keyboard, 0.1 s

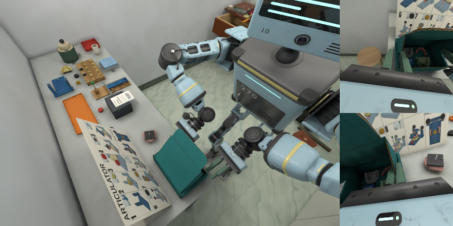R 15 688 336, -75 41 -52, -55 4 83, 2. L 166 642 195, -74 51 -43, -45 10 89, 20. Base. Camera 781, 1 80 60, 100 -1 0

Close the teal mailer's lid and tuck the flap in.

L> d4 r12 s8 k1 e4 l4
